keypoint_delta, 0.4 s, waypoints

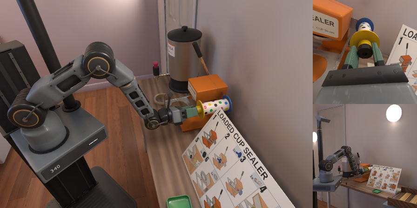R 124 594 665, 98 0 22, 19 -51 -84, 37. Base. Camera 1585, -4 63 77, 100 6 0

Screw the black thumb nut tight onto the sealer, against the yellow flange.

R500500500496465522505535478 B500500500
